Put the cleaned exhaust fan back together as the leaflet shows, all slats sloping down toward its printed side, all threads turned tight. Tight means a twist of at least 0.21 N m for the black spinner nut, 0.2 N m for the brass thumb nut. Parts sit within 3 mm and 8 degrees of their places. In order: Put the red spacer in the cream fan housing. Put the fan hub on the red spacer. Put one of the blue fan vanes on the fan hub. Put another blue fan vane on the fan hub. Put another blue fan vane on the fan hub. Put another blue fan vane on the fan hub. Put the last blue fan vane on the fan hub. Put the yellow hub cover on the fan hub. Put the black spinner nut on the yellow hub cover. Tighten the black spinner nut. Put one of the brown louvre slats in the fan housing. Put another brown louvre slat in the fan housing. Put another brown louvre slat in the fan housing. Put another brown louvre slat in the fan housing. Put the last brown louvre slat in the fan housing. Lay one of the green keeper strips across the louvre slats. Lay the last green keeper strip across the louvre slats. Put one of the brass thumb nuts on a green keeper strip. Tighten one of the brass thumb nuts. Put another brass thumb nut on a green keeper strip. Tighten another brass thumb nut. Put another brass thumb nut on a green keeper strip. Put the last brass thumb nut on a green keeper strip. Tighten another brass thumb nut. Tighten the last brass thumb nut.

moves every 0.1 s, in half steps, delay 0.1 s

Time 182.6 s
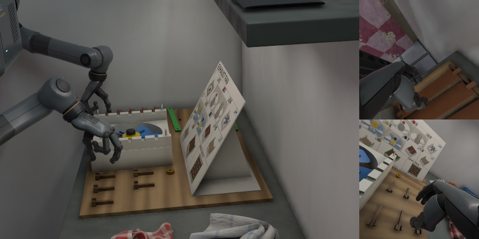C521 R441655590502600499598498479044t517516623i526577625m506577624r487541566e367613520 L420669717538593503592462508044t517483623i526423625m506423624r487460566e343591730

L518534499
L514530501
L508518500
hold
Lt500496500i500503500m500502500
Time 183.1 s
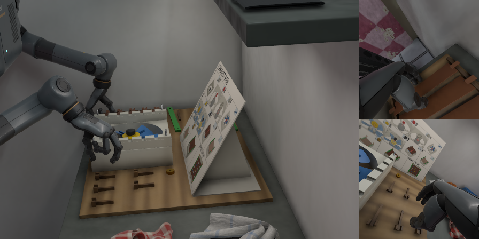C521 R441655590502600499598498479044t517516623i526577625m506577624r487541566e367613520 L424676717539592503592461509043t517483623i526424625m506423624r487460566e346595728

Lt500491500i499508500m500508500
Lt500487500i499512500m500512500
Li499510500m500511500
Lt501498499i500499499m500498499
Lt501494498i500498499m500497499r500500497
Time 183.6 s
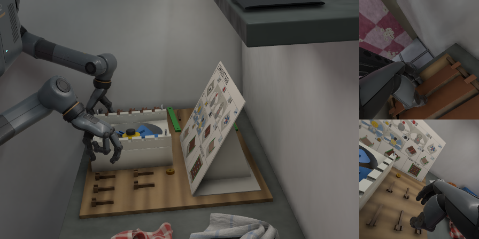C521 R441655590502600499598498479044t517516623i526577625m506577624r487541566e367613520 L424676716539592503591461509026t516475624i525433625m506433625r487460566e346595728

Lt501492498i500504499m500503499
Lt500491499r500500497
Lt499500501i500503500m500503500r500500502
Lm500500501r500500503
Lt500501500i500500501m500500501r500500502
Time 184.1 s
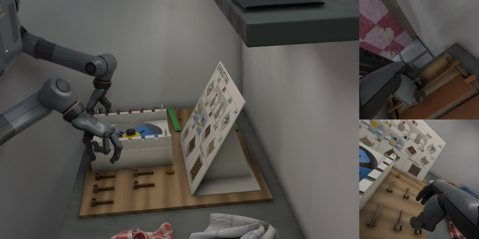C521 R441655590502600499598498479044t517516623i526577625m506577624r487541566e367613520 L424676717539592503591461509017t517469623i525436624m506434624r487460565e346595728

Lt500500501r500500501
Lt500498500i500501500
Lt500497499m500502499
Lt500501500i500497500m500498500
Lt500509500i501492500m500492500
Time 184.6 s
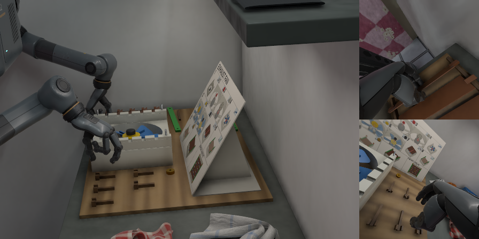C521 R441655590502600499598498479044t517516623i526577625m506577624r487541566e367613520 L424676717539592503591461509016t517468623i525436624m506435624r487460566e346595728

Lt500515501i501488500m500488500
hold
Lm500495500
Li500496500
Li500496501
